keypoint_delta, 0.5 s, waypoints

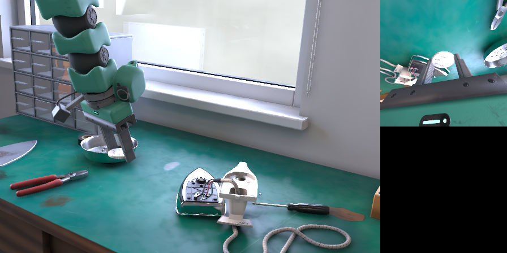R -127 319 839, 24 94 24, -70 0 71, 48. Camera 434, 1 29 96, 100 -5 0

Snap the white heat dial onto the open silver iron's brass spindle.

R613491510465499562450500486
